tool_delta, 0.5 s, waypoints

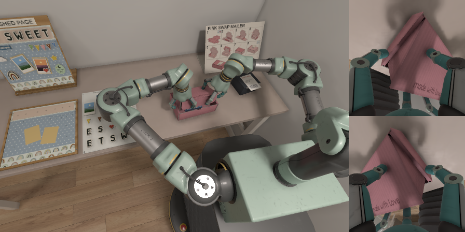R 240 724 582, -22 97 6, 59 18 -79, 92, tips 0 -56 147, 45 26 146, -46 27 147. L 93 724 533, 14 97 18, -2 -18 98, 92, tips 0 55 146, 45 -26 146, -48 -28 146. Base. Camera 822, 6 85 52, 100 -7 0

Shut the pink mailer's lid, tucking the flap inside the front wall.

R507508512488496498502t500499500i501501500m499501500 L507492511512495502507t500503500i505497500m497500501 B500500500
